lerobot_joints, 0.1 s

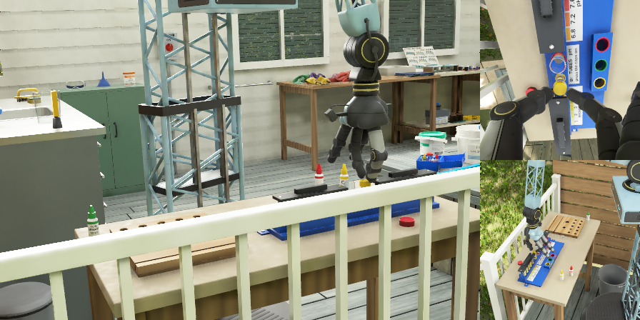R joints 17 69 13 106 -70 13 -96, 628 -61 117, 1 -1 -100, -89 45 -1, 21, tips 0 -24 176, 30 122 160, 0 21 178, -30 122 159. Torso joints 880. Camera 1372 -1140 432, -72 66 -21, 68 73 -5
{"j1.pos": 17.0, "j2.pos": 69.0, "j3.pos": 12.6, "j4.pos": 106.3, "j5.pos": -70.1, "j6.pos": 12.8, "j7.pos": -96.4, "grip.pos": 14, "thumb_x.pos": 0.0, "thumb_y.pos": -23.6, "thumb_z.pos": 176.0, "index_x.pos": 30.3, "index_y.pos": 121.9, "index_z.pos": 159.5, "middle_x.pos": 0.0, "middle_y.pos": 21.0, "middle_z.pos": 178.2, "ring_x.pos": -30.3, "ring_y.pos": 122.0, "ring_z.pos": 159.5, "t1.pos": 879.7}

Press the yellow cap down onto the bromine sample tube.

{"j1.pos": 17.0, "j2.pos": 69.1, "j3.pos": 12.6, "j4.pos": 106.2, "j5.pos": -70.1, "j6.pos": 12.8, "j7.pos": -96.4, "grip.pos": 10, "thumb_x.pos": 0.0, "thumb_y.pos": -21.6, "thumb_z.pos": 175.0, "index_x.pos": 30.3, "index_y.pos": 124.6, "index_z.pos": 157.0, "middle_x.pos": 0.0, "middle_y.pos": 18.0, "middle_z.pos": 177.2, "ring_x.pos": -30.3, "ring_y.pos": 124.8, "ring_z.pos": 156.8, "t1.pos": 879.7}
